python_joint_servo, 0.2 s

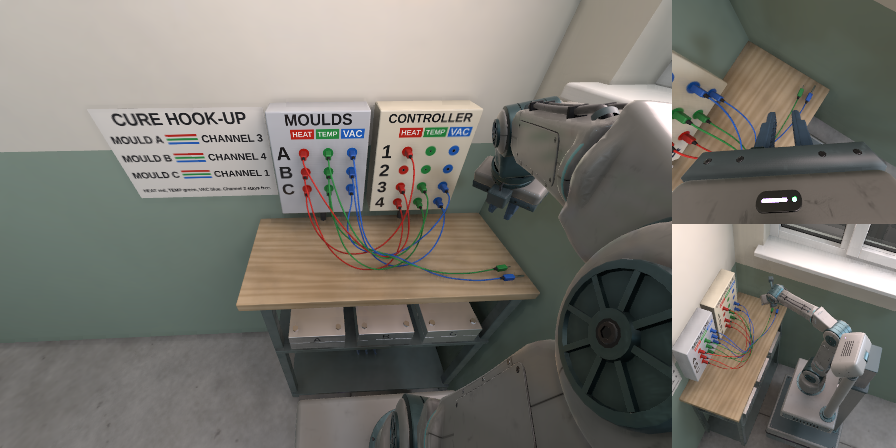R joints 12 -11 -12 113 -20 54 37, 407 -228 216, 28 -39 -88, -80 -59 0, 22. Torso joints 318. Base. Camera 8 145 538, 76 -4 -65, -6 -100 0
arm.servo_j([0.209, -0.190, -0.214, 1.970, -0.344, 0.939, 0.651])
arm.gripper.move(0.022)
torso.move(0.318)
base.move(0.000, 0.000, 0.000)

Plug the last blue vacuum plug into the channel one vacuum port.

arm.servo_j([0.285, -0.114, -0.199, 2.003, -0.453, 0.907, 0.936])
